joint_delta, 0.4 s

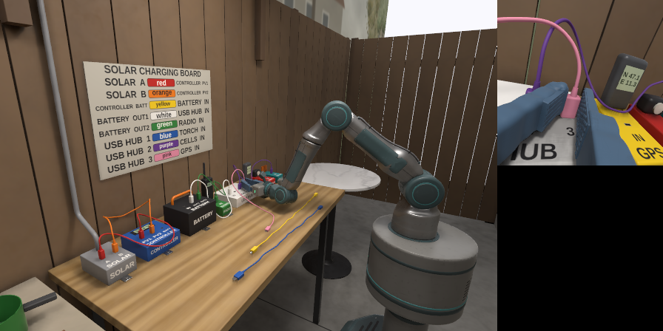R joints -27 46 113 35 -71 167, 713 200 69, 99 -10 -2, -10 -99 1, 16. Torso joints 26. Base. Camera -163 1153 513, 65 -71 -27, -74 -67 0

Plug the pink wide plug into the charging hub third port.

R502495501501520492484 B500500500
